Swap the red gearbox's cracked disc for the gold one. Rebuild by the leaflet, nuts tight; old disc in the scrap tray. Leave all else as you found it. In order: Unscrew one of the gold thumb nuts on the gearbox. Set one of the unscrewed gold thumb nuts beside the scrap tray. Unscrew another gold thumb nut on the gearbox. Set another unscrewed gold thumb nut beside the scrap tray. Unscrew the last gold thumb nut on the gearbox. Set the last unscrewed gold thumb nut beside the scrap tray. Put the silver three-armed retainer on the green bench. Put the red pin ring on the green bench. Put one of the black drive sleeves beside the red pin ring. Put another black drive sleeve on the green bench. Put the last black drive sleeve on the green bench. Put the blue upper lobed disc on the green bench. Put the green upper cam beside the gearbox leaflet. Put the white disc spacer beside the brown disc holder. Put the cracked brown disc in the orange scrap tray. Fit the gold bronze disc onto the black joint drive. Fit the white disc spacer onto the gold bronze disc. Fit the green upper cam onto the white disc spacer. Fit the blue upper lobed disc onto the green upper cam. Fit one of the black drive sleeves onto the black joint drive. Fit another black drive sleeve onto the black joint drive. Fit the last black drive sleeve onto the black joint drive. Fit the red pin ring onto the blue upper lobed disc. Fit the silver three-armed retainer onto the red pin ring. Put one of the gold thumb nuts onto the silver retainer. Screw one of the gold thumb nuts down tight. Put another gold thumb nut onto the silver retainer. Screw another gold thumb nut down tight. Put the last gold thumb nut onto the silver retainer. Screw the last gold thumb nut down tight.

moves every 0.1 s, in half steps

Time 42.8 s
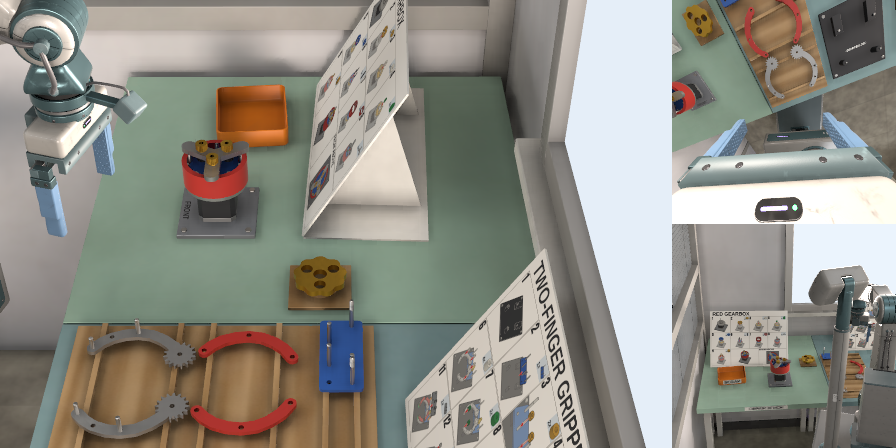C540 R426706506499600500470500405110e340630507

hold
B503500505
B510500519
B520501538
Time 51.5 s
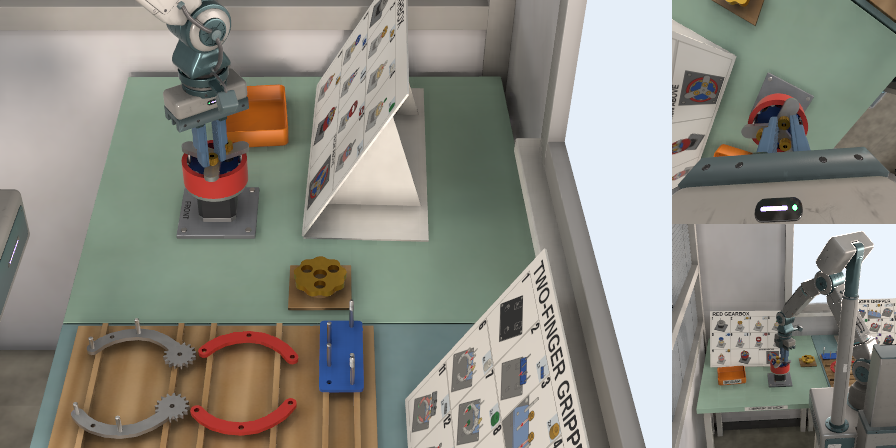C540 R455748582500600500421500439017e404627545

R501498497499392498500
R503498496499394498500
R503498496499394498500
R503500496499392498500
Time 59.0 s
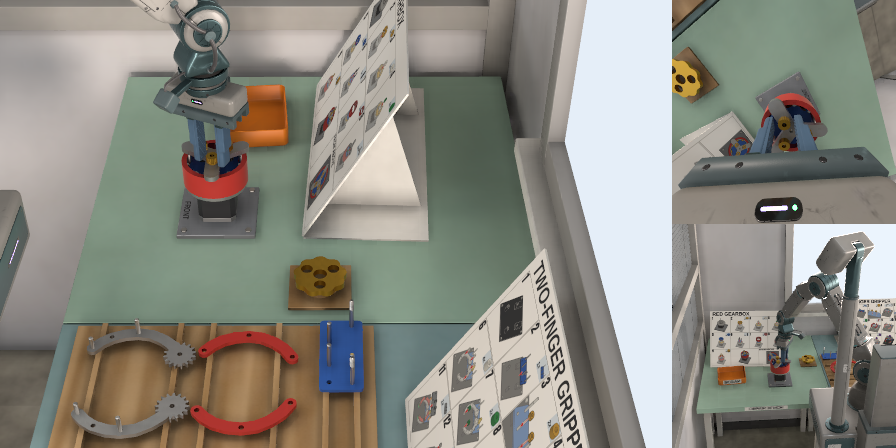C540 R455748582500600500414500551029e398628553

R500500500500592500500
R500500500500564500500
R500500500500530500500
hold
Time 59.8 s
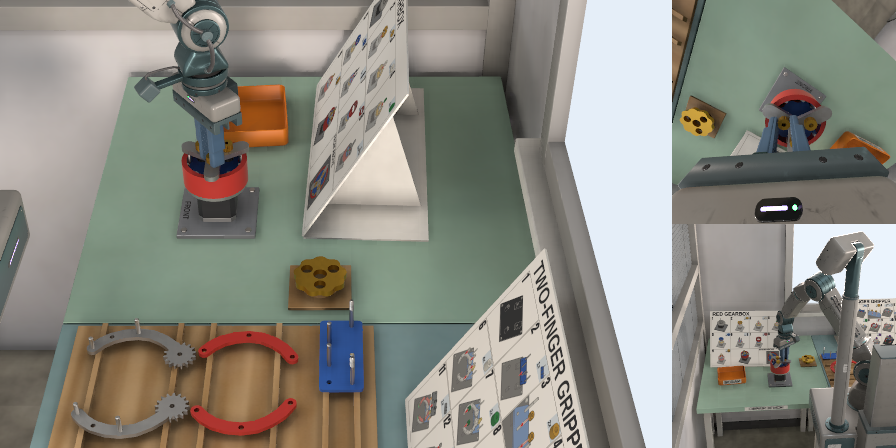C540 R455748582500600500439500579017e395629557

hold
R500500500500492500500
R500500500500462500500
R500498500500428500500
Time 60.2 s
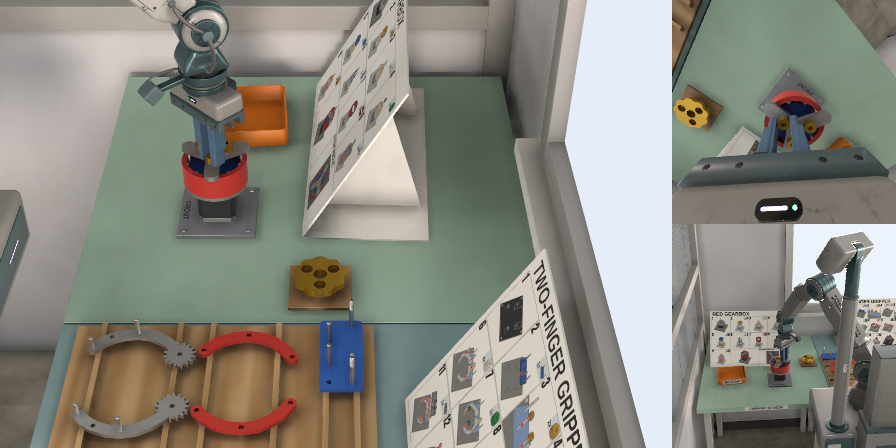C540 R455748582500600500425500566017e396628556

R500498500500406500500
R500498500499396498500
R502498499499394498500
R502498499499394498500
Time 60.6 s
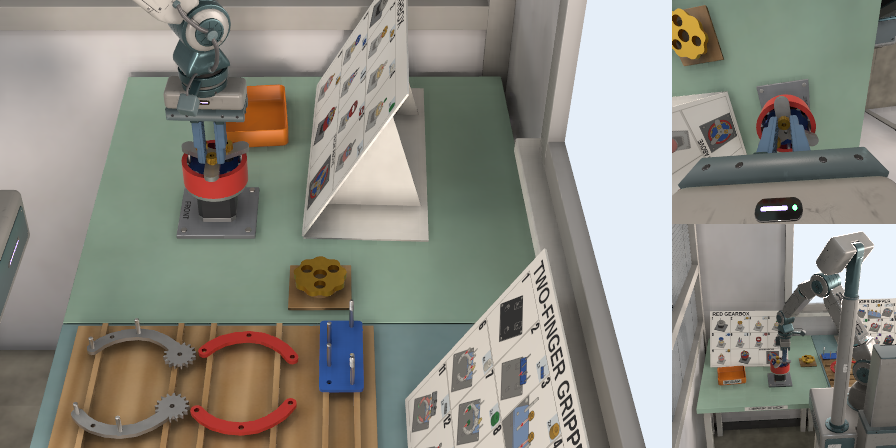C540 R455748582500600500400500496017e400627550

R502498499499394498500
R502498499499392498500
R502498499499392498500
R502498499499392498500
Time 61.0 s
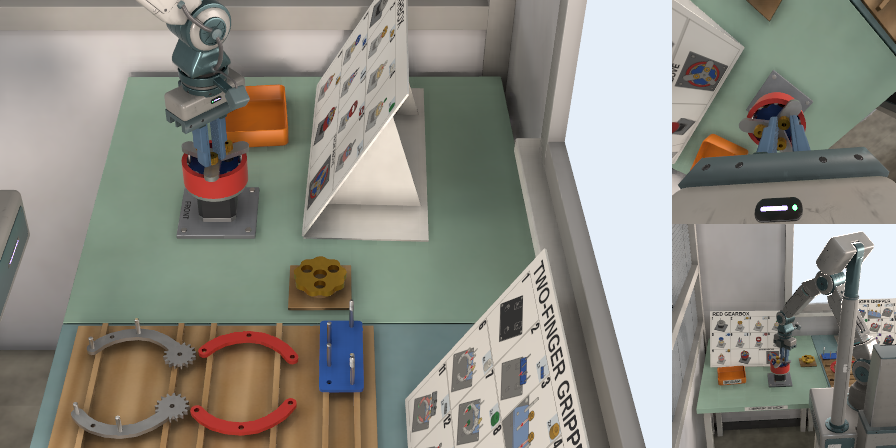C540 R455748582500600500433500425017e405627545

R502498499499394498500
R502498499499394498500
R502498499497392499500
R502498499497392499500
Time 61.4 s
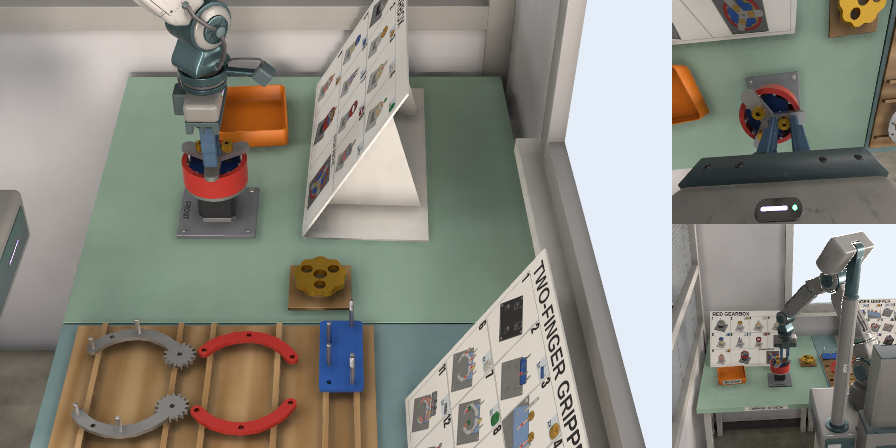C540 R455748582500600500507500400017e409627539

R502498499499394498500
R502498499500394500500
R502498499498392501500
R502498499497392499500
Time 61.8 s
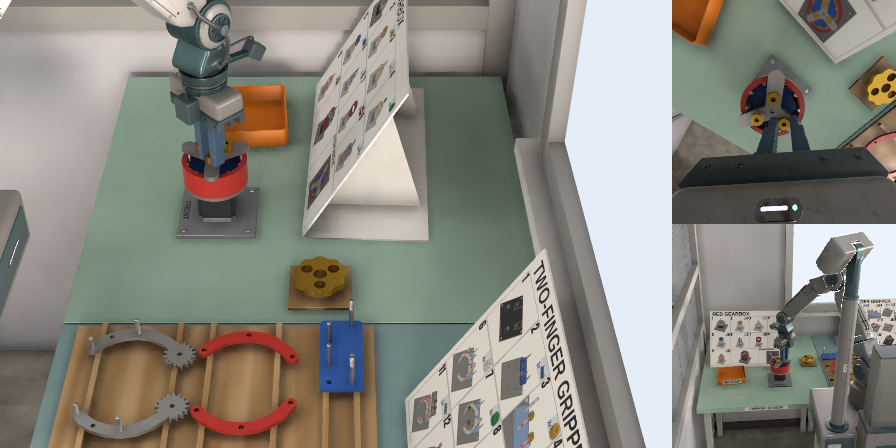C540 R455748582500600500576500436017e414628534

R500498500499394498500
R500498500499394498500
R500498500499392498500e527510467
R500498500500392500500
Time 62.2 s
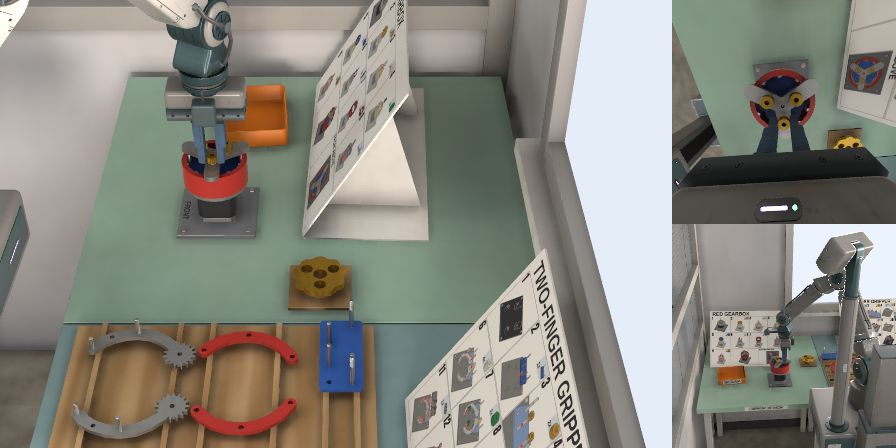C540 R455747582500600500600500510017e419630528

R500498500500392500500
R500498500500394500500
R500498500500394500500
R500498500499392498500
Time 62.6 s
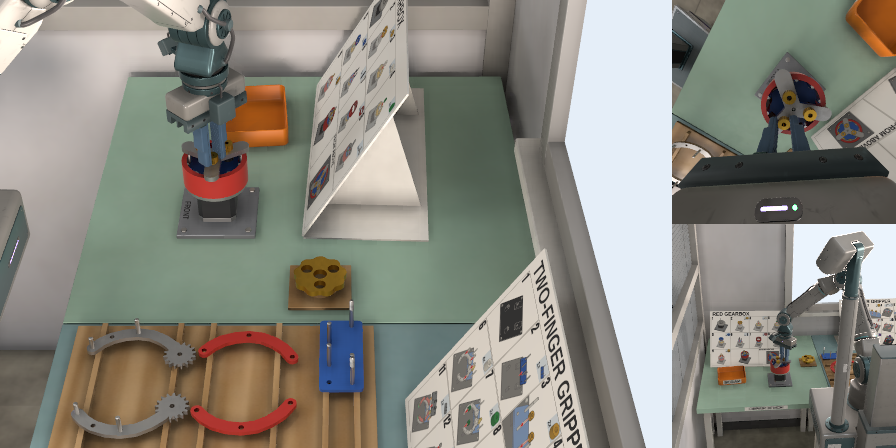C540 R455747582500600500563500578017e425633521

R500498500499392498500
R500498500500394500500
R500498500498394501500
R500498500498392501500
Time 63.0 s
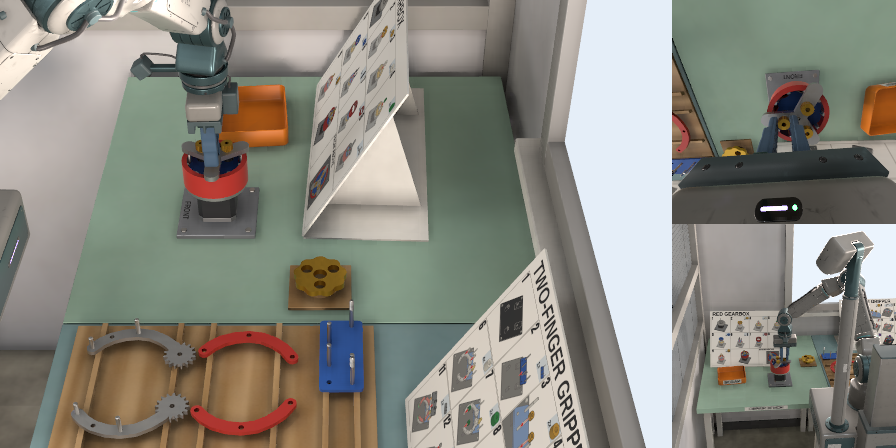C540 R455747582500600500488500599017e430637515

R500498500500392500500
R500498500500394500500
R500498500500402500500
R500498500498418501500
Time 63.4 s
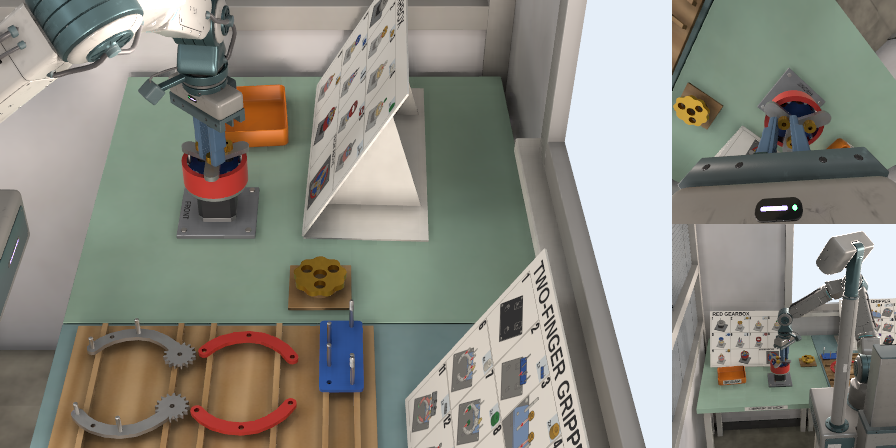C540 R455747582500600500423500564017e436643509

R500498500500454500500
R500498500500484500500
hold
hold
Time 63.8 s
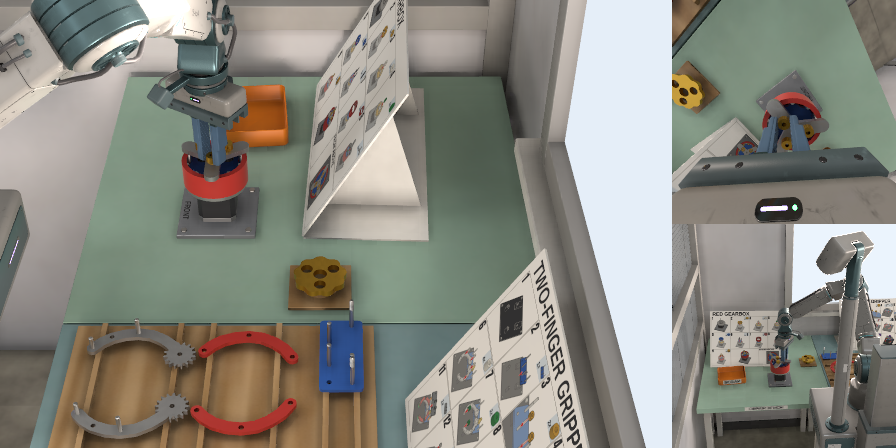C540 R455747583500600500415500553017e437645508

R500498500500502500512
hold
hold
hold
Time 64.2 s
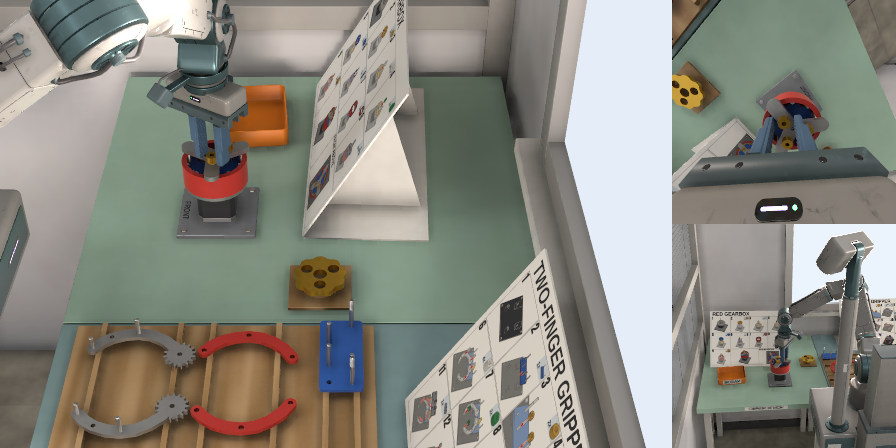C540 R455747583500600500416500554029e437645508

R499502498500508500500
R499502498500538500500
R500500500500572500500e485484515
R500498500500594500500
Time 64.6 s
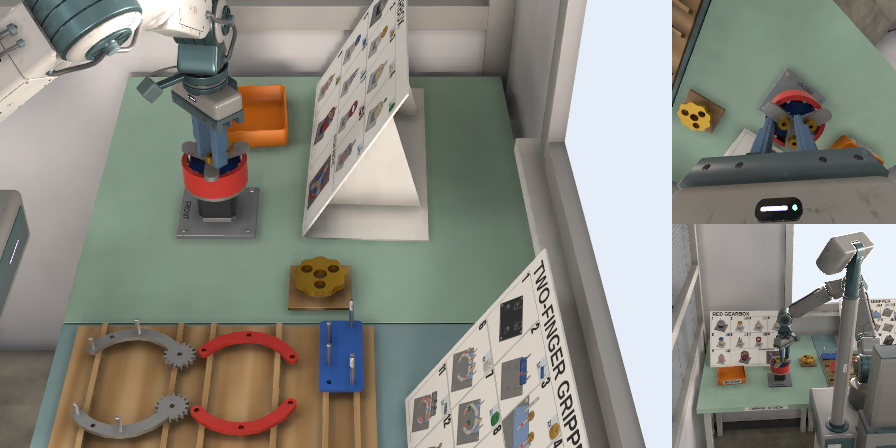C540 R455747582500600500441500580029e435643510

R500498500502604499500
R500498500502606499500
R498500501500606500500
R500500500500608500500
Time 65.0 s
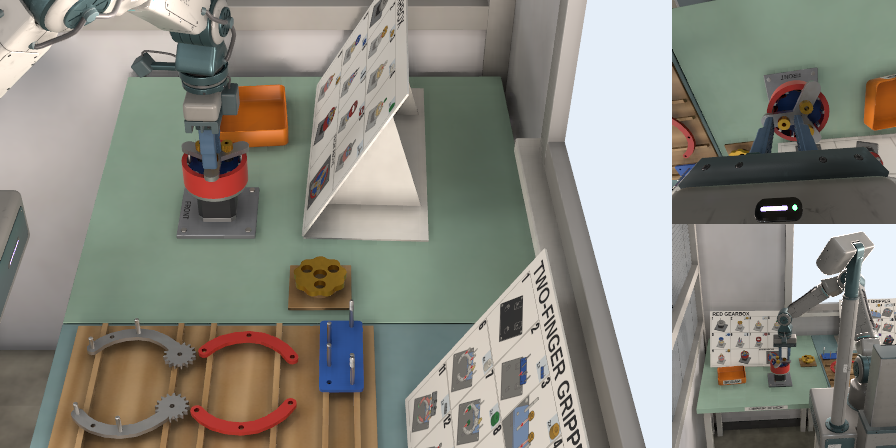C540 R455747582500600500515500599029e429637516

R500498500502608499500
R500498500502606499500
R500500500500606500500
R500500500500608500500
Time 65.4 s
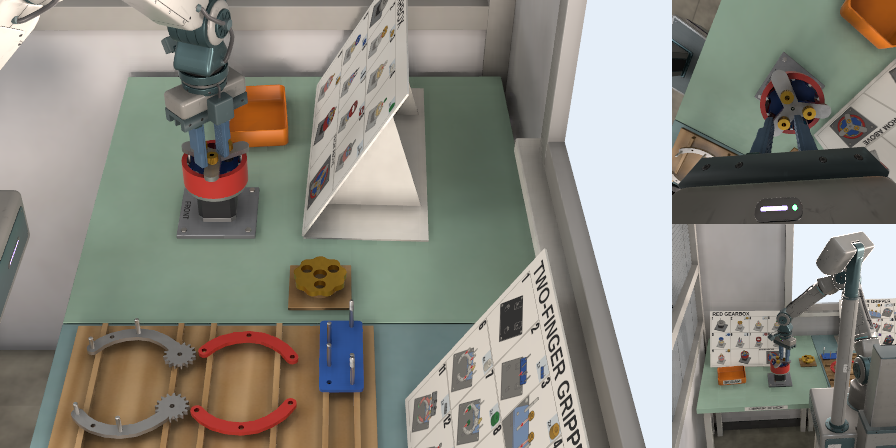C540 R455747582500600500581500558029e423632522

R500498500502608499500
R499500498503606501500
R502500499501606502500
R500500500500608500500
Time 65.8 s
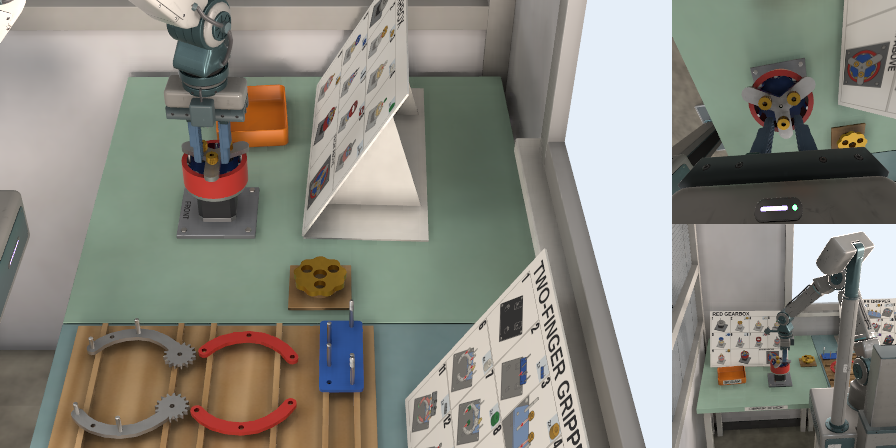C540 R455747582500600500598500482029e418629528

R500498500500608500500
R499498498500606500500
R501500497501606502500
R500500500502608499500
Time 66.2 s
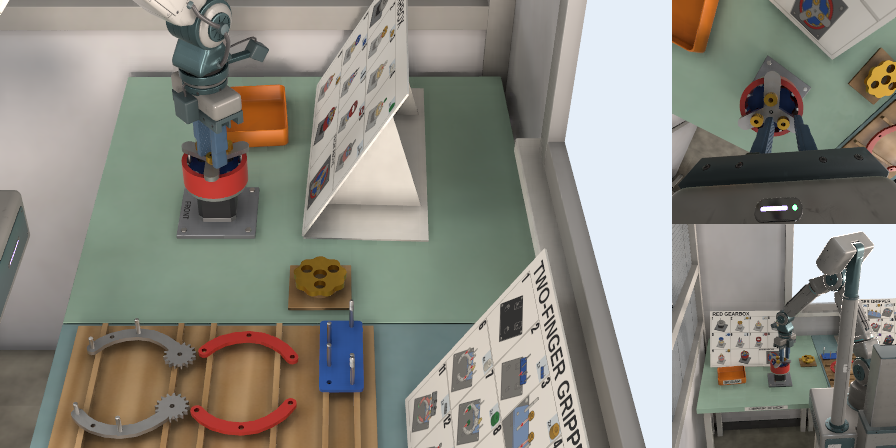C540 R455747582500600500556500417029e413627534

R500500500502608499500
R498500501500606500500
R500500500501606502500
R500500500503606501500
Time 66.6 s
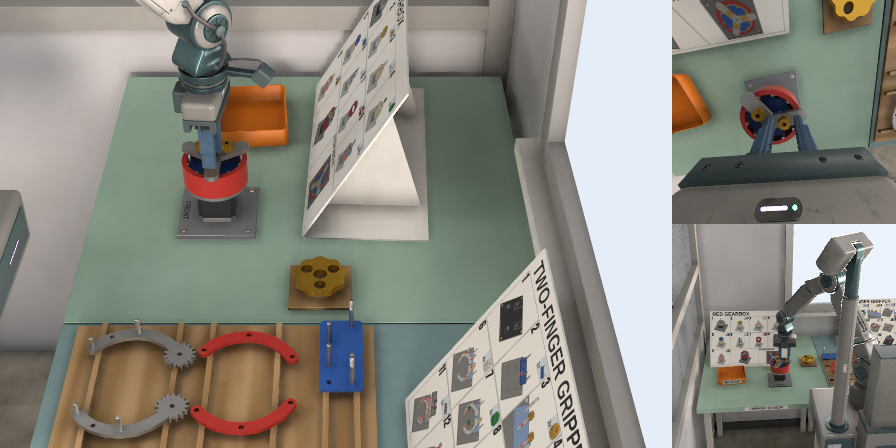C540 R455747582500600500479500402029e408627540

R500500500502608499500
R500500500500608500500
R500500500500606500500
R499500498501606502500e486500519
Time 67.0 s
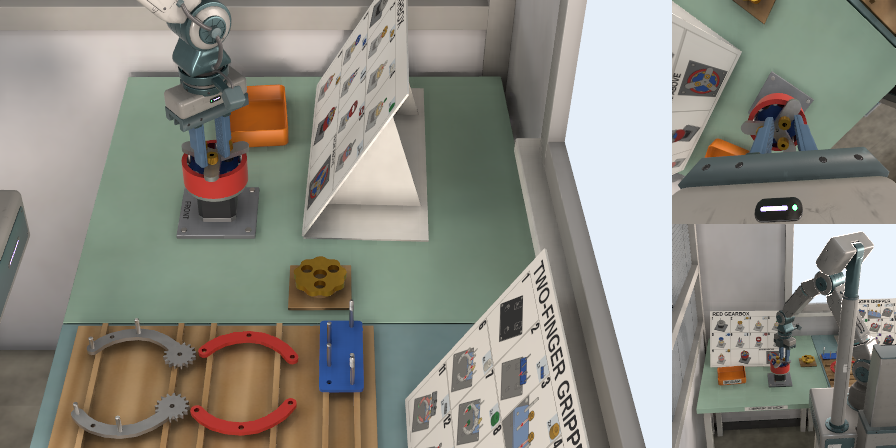C540 R455747582500600500416500446029e404627546

R499500498501608502500
R500500500500608500500
R498500501500606500500
R500500500502606499500
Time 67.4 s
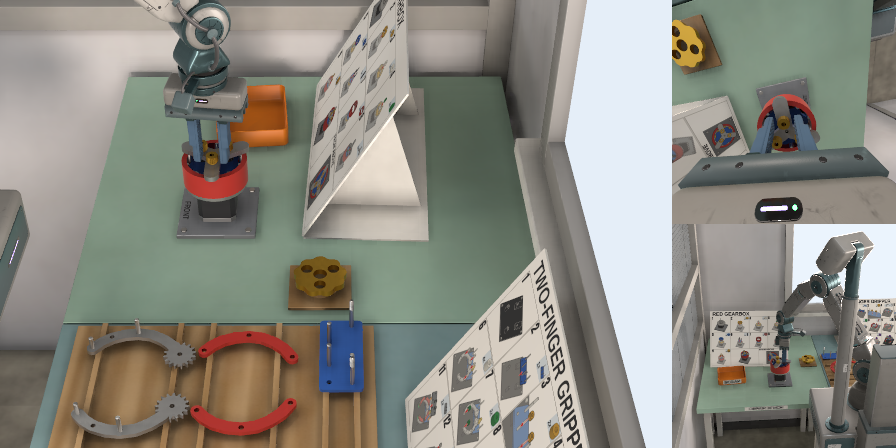C540 R455747582500600500403500523029e400627551

R502500499502606499500
R500500500500598500500
R500500500500580500500
R500500500500546500500
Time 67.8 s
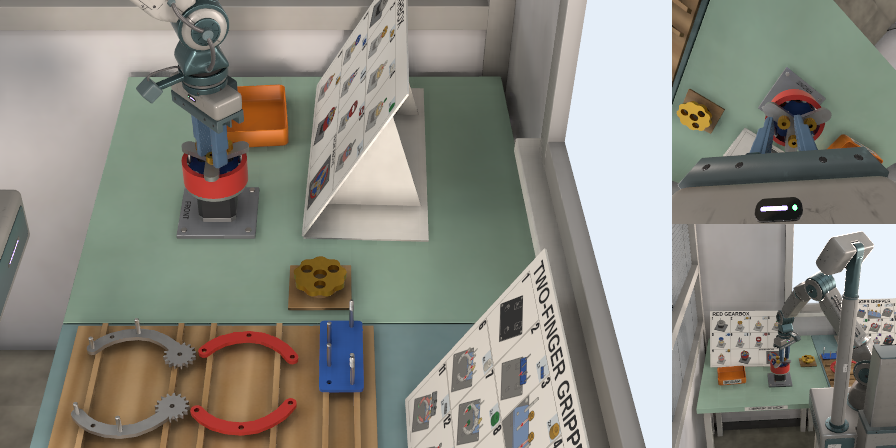C540 R455747582500600500437500578029e396628556

R499500498500516500500
hold
hold
R500500500500500500481
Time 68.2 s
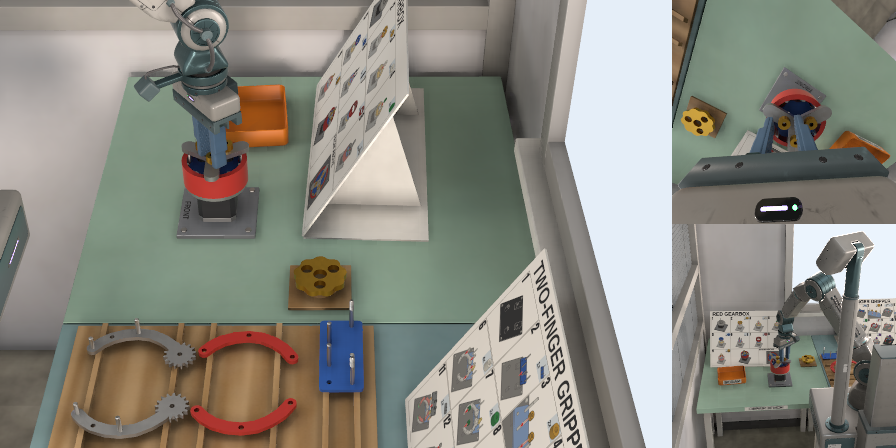C540 R455747582500600500439500580029e395629557

hold
hold
hold
R500500500500490500500
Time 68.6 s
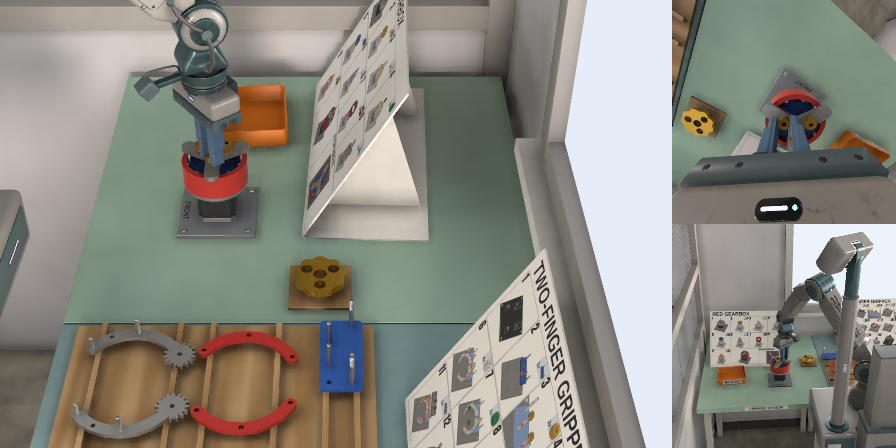C540 R455747582500600500439500579017e395629557

R500500500500460500500
R500500500500428500500
R500500500500406500500
R500500500499398498500
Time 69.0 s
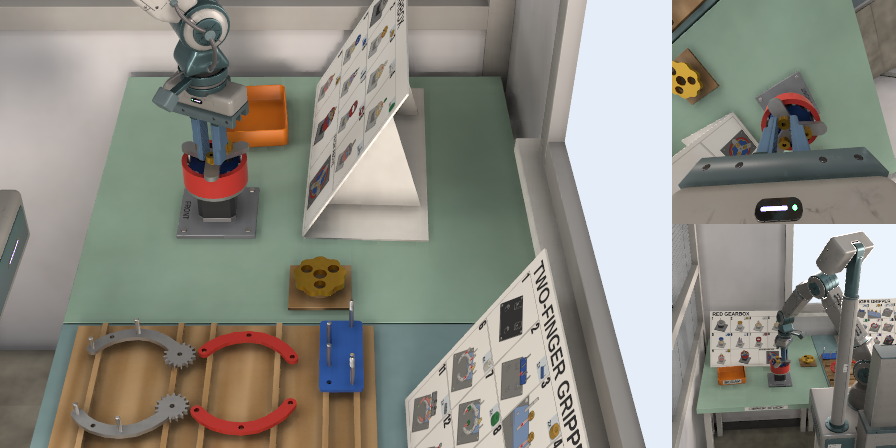C540 R455747582500600500406500535017e398628553

R500498500499394498500
R500498500497392499500
R502498499497392499500
R502498499499394498500
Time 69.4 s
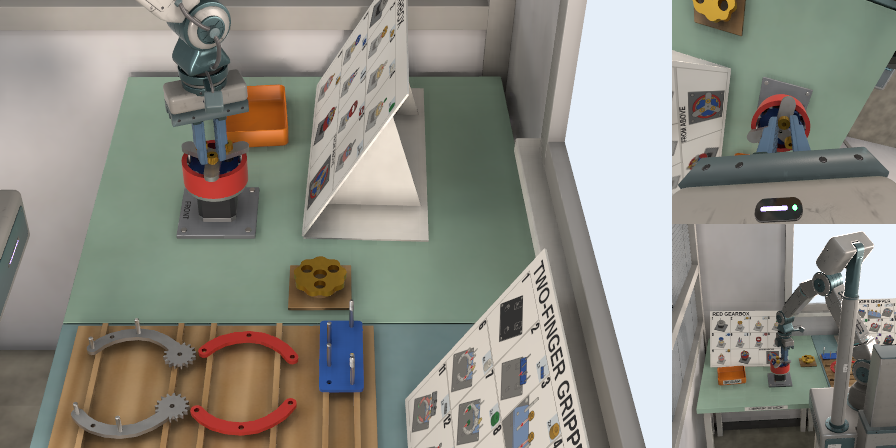C540 R455747582500600500410500457017e402627548

R502498499500394500500
R500498500500392500500
R500498500499392498500
R500498500499394498500
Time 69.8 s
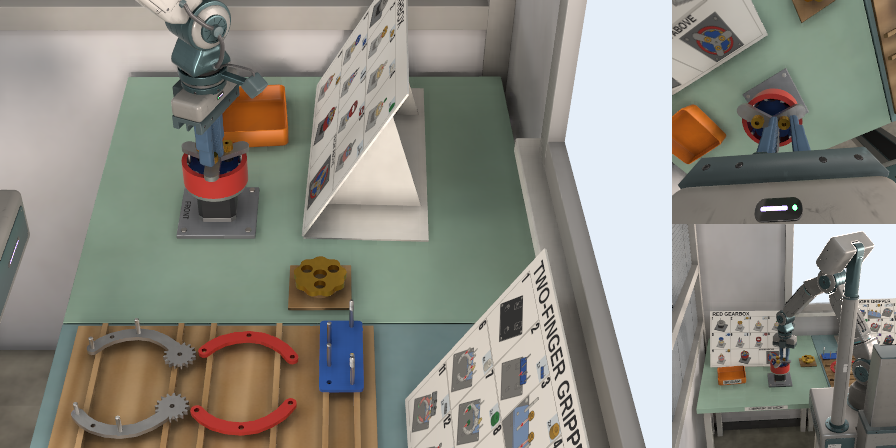C540 R455747582500600500468500405017e406626542

R500498500500394500500
R502498499498392501500
R502498499497392499500
R502498499499394498500
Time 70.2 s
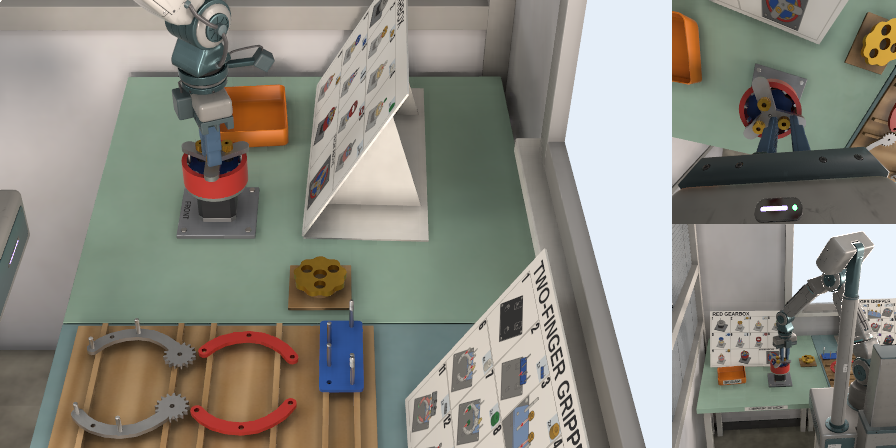C540 R455747582500600500545500411017e411627537

R500498500499394498500
R500498500499392498500
R500498500497392499500
R500498500497392499500
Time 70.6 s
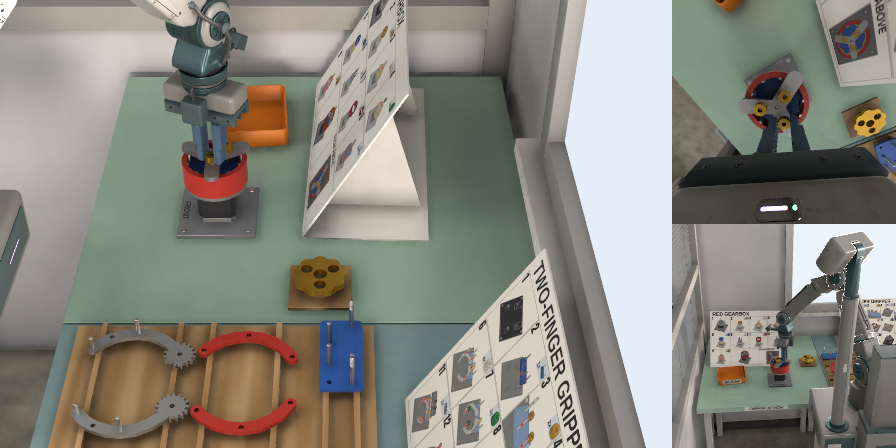C540 R455747582500600500595500470017e415628531

R500498500500394500500
R500498500500394500500
R500498500499392498500
R500498500500392500500
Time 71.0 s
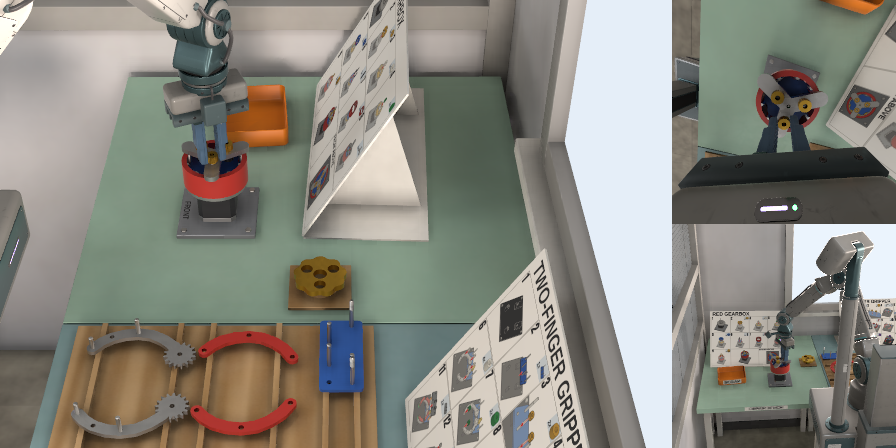C540 R455747582500600500588500548017e420630525

R500498500500394500500
R500498500499394498500
R500498500497392499500
R500498500498392501500
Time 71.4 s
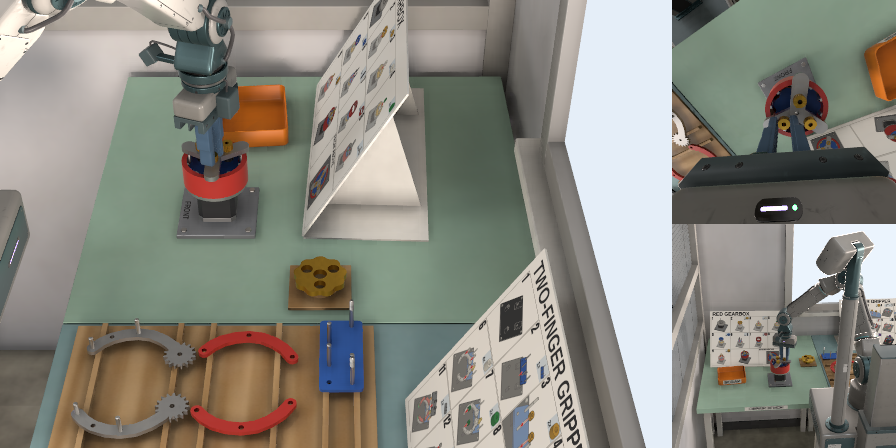C540 R455747582500600500527500596017e426634519

R500498500500394500500
R500498500500394500500
R500498500498392501500
R499502498498394501500e533534468
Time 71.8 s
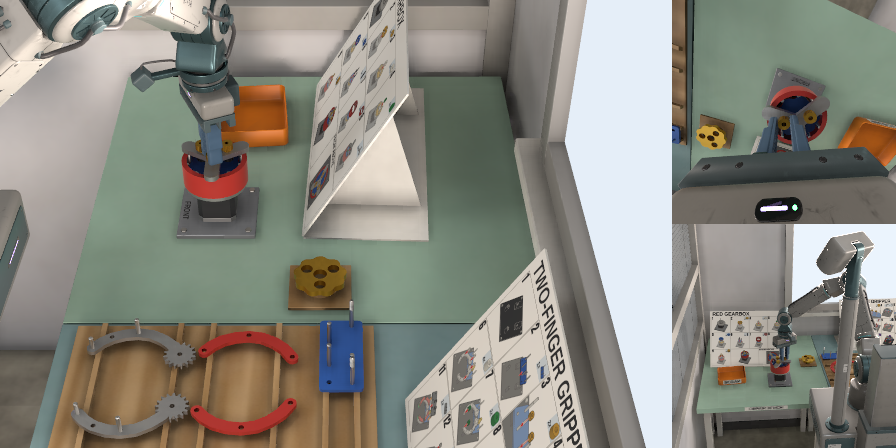C540 R455746583500600500450501587017e432639513

R500502500500402500500
R499500498500418500500
R498500501500452500500
hold
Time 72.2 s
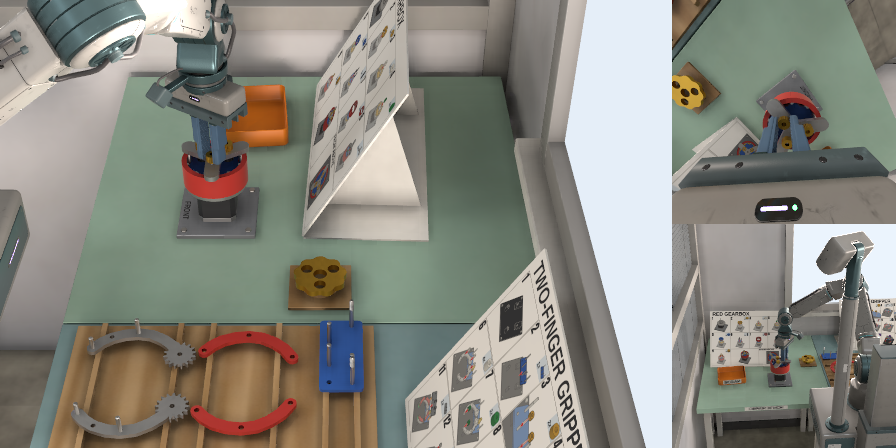C540 R455747583501600500415500553017e436644508

R500500500
hold
hold
R500496500
R500494500
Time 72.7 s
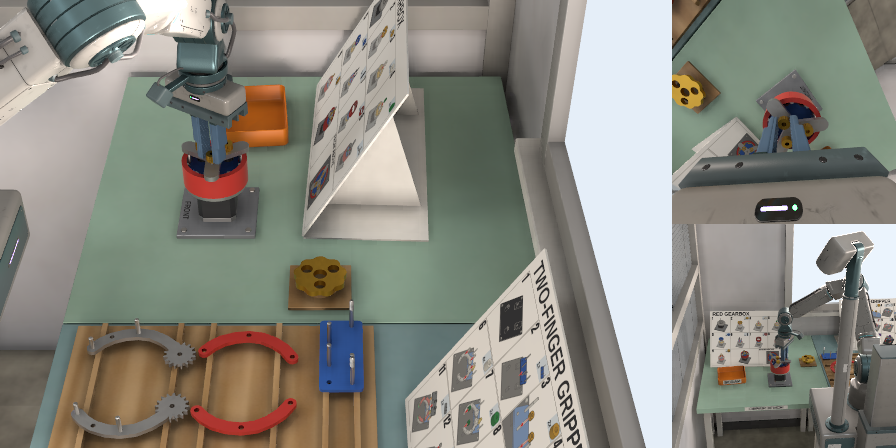C540 R455746583501600500416500554017e436644508

R499492498
R499492498
R500492500
R500494500
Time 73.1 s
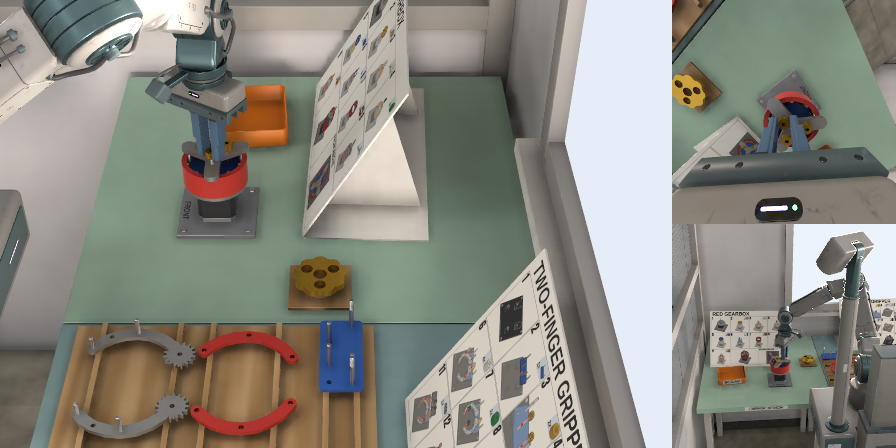C540 R455745582501600500416500554017e436643508

R500496500
hold
hold
R500498500
R500488500
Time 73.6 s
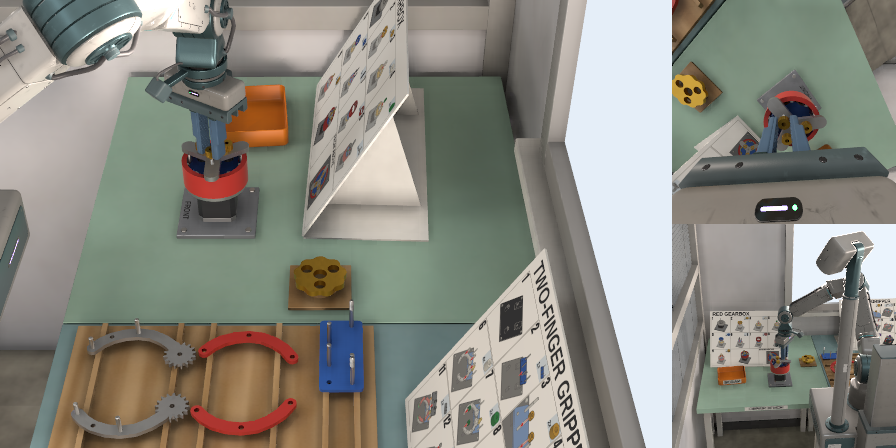C540 R455744582501600500416500554017e435643508

R500476504498506501500
R500472521498538501500
R501476536500574500500
R502484545502596499500
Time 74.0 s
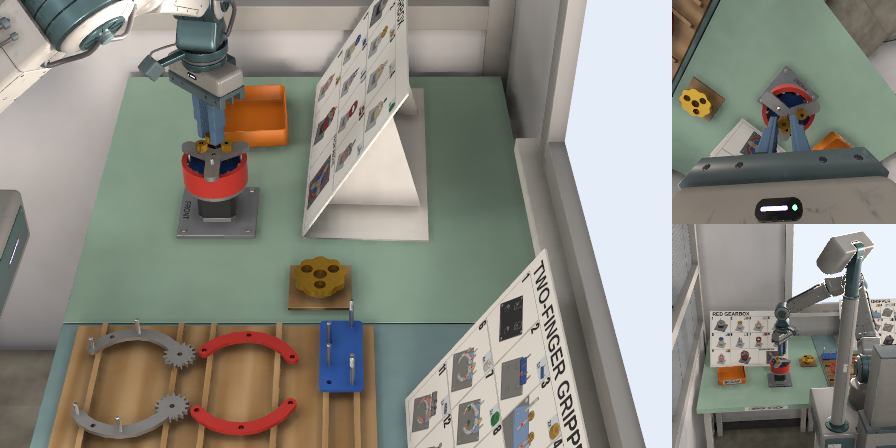C540 R455739586500600499434500575017e433640512

R504490548502602499500
R505496550502604499500
R503502551500606500500
R503506551500606500500
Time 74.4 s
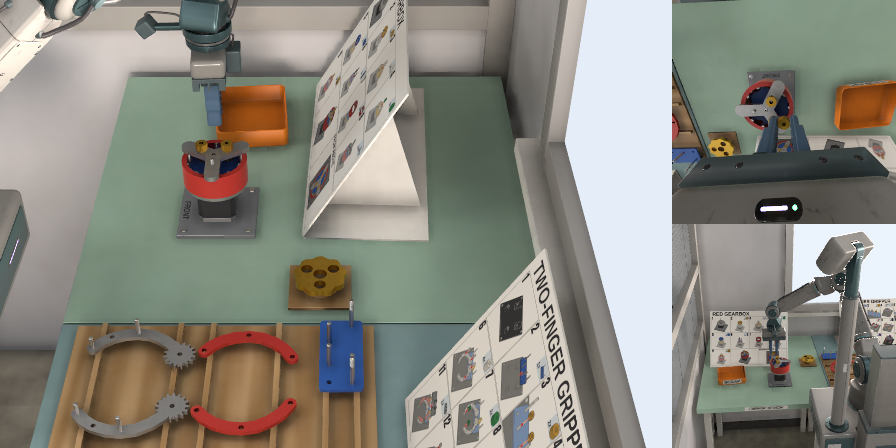C540 R456739597500600500505500600017e429638525

R505512550502606499500
R504518548502606499500
R502520545502604499500
R502526542500604500500
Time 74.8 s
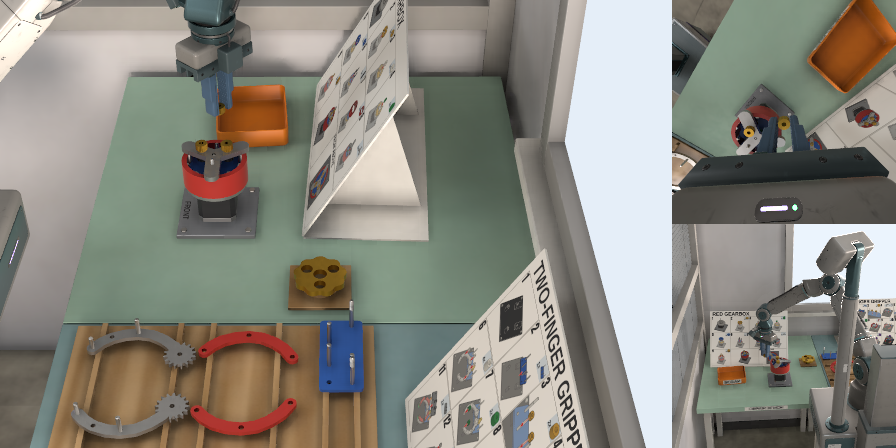C540 R456742607500600500574500567017e425639538

R503530539500606500500
R503536535500606500500e491522550
R501538531502606499500e491522546
R501540527502606499500
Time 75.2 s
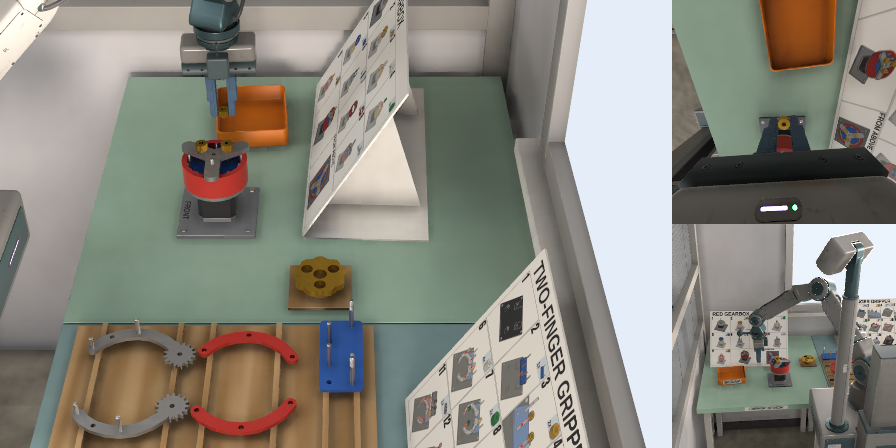C540 R457750615500600500600500495017e423643549

R502544524502606499500
R502546520500606500500
R501548515500604500500
R501548513502604499500
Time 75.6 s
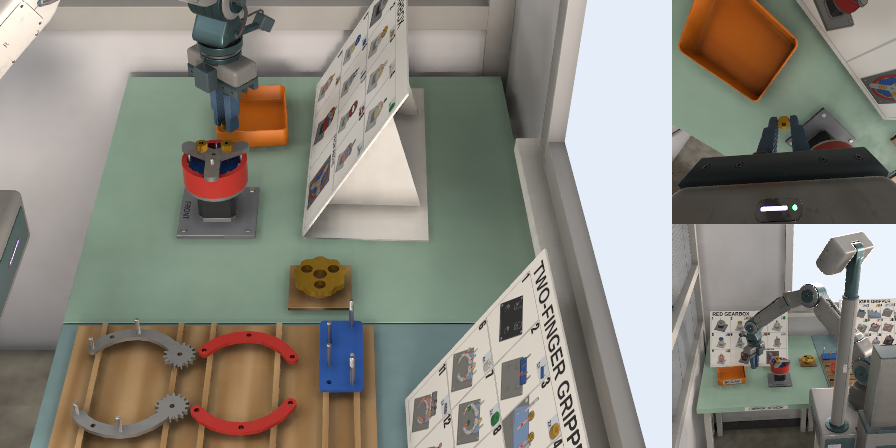C540 R457760619500600499567500426017e420649559

R500548509502604499500
R501550506502592499500
R500552504502572499500
R501544502500540500500
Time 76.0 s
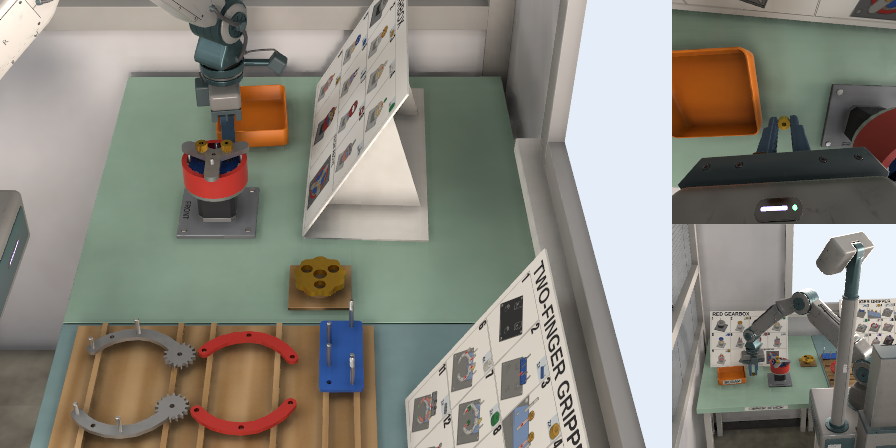C540 R457771621500600500506500400017e417654567

R500532500500514500500
R501522497
R499518498
hold
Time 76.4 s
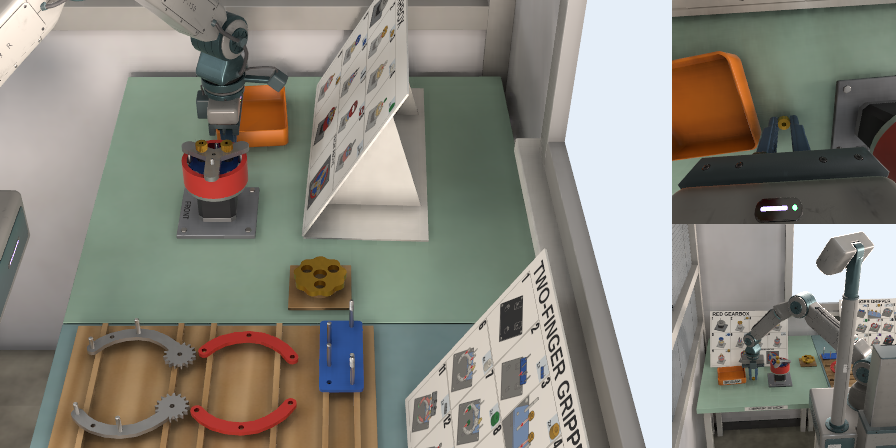C540 R457777621500600500500500400017e418658569

R500502500500500500511
hold
hold
hold
hold
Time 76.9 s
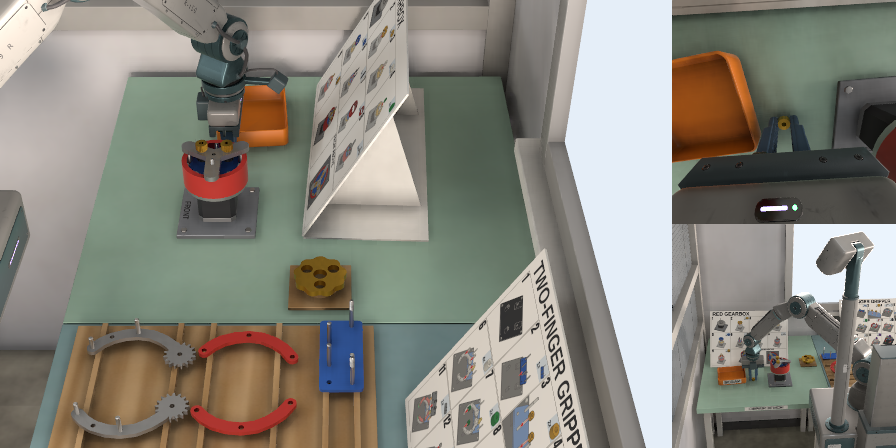C540 R457777621500600500500500400028e418658570

hold
hold
hold
R500486500
R500468500501504502500
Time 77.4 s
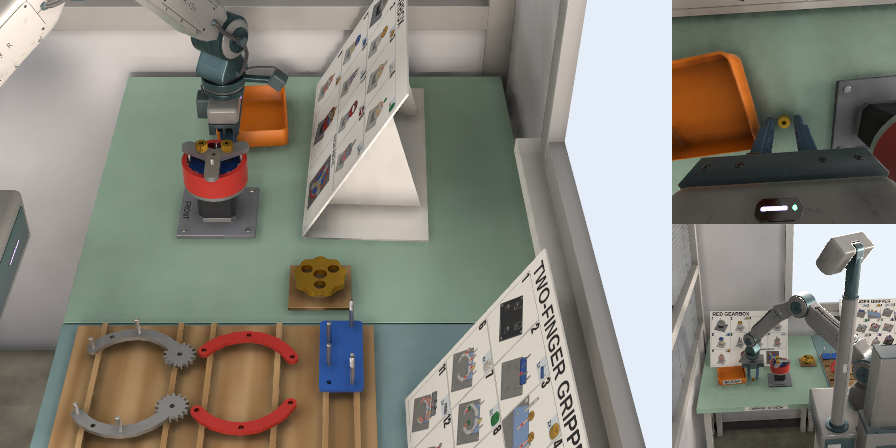C540 R457775621500600500500500400028e418657569

R499448498501530502500
R499438494500560500500
R500428491500584500500
R500426484500600500500
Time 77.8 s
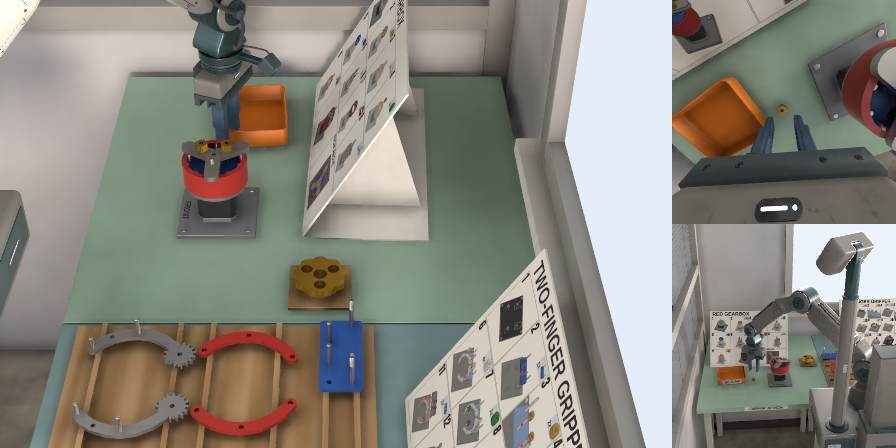C540 R458761620500600500453500412028e412649568

R503428476501608502500
R501432468501610502500
R503436460500608500500
R504442452500608500500
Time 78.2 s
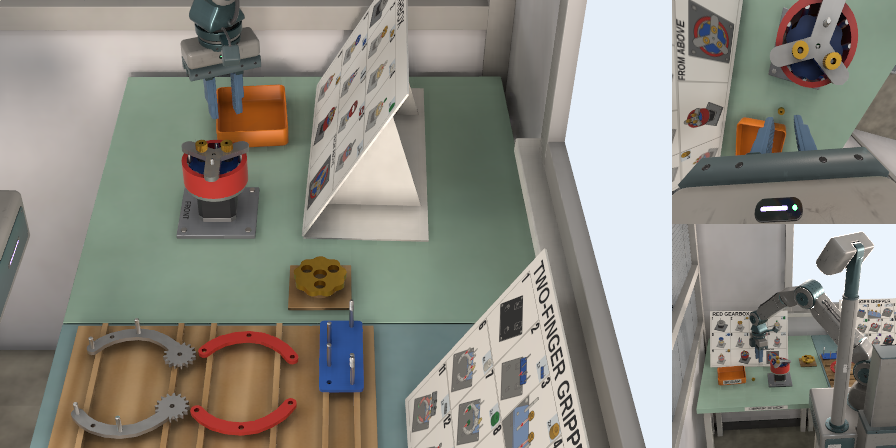C540 R458747612500600500404500473028e403640565

R504450445500608500500
R504458436501610502500
R505472431501610502500
R506486428498604501500
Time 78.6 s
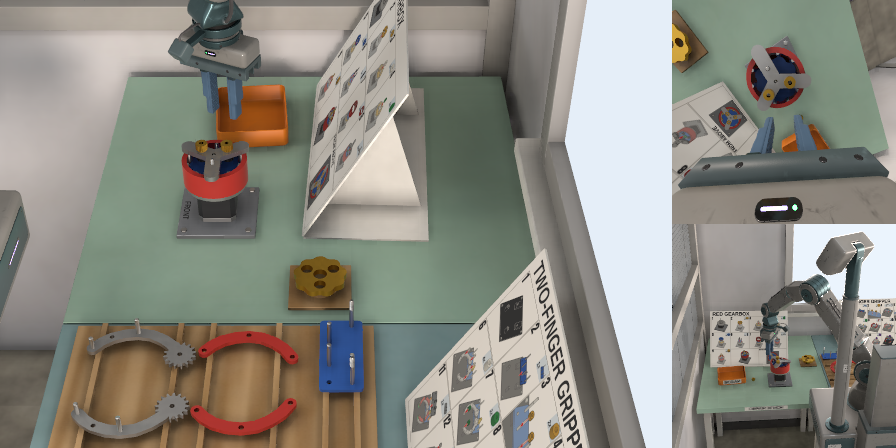C540 R459739598500600501414499552028e396632561

R504510441498584501500
R503528455500558500500
R502534474500530500500
R501532490
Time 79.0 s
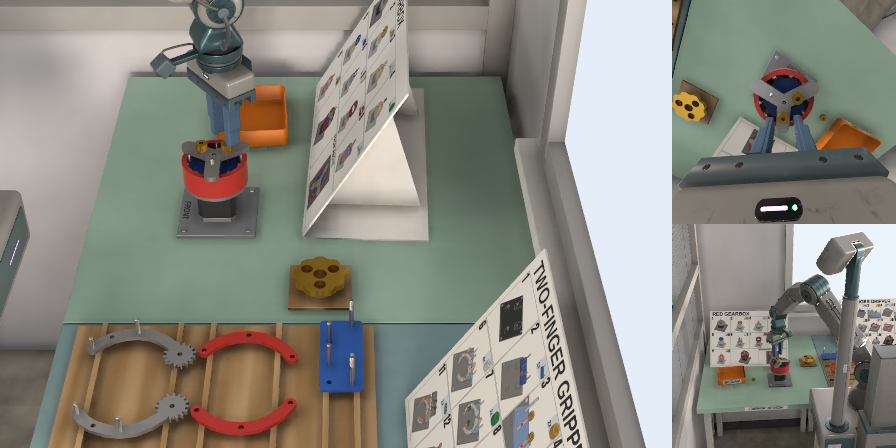C540 R460744590500600501439499579028e395632562

R500528500
R500522500
R500512500500500500500
R500504500500500500482
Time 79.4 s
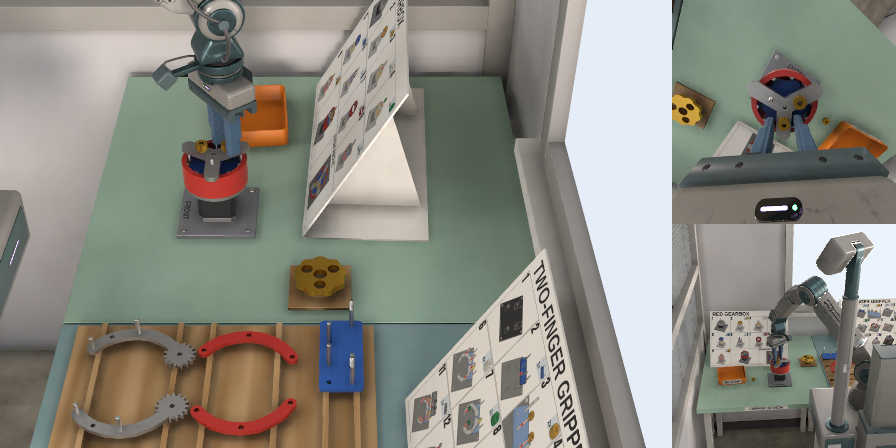C540 R460748590500600500439500579028e396634563

hold
hold
hold
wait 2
R500498500500466500500
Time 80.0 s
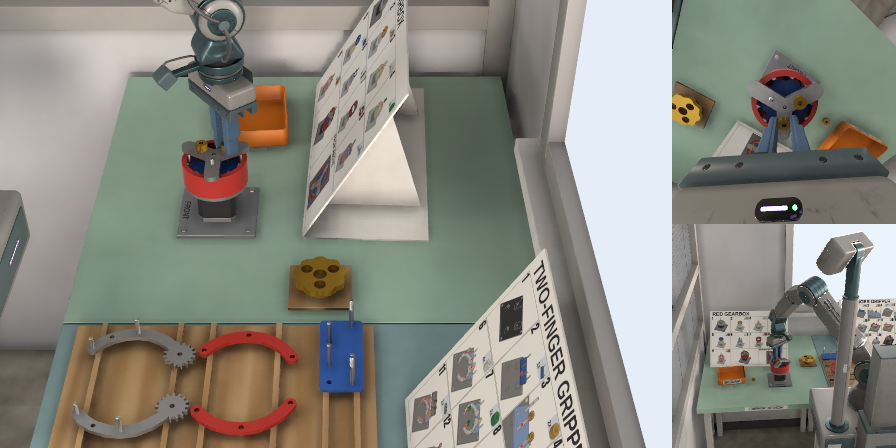C540 R460748590500600500437500577017e396634563

R500498500499428498500
R500498500500406500500
R500498500500396500500
R500498500500394500500
